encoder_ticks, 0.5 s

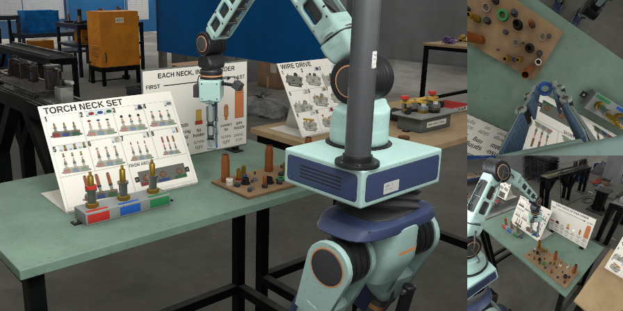R joints -8 36 -4 101 3 44 -43, 532 43 149, 0 -1 -100, -71 70 0, 28. Torso joints 430. Base. Camera -822 1045 586, 75 -60 -28, -62 -78 0
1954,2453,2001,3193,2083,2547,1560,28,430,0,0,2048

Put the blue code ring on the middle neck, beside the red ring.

1781,2473,1999,3105,2087,2617,1733,18,431,0,0,2048
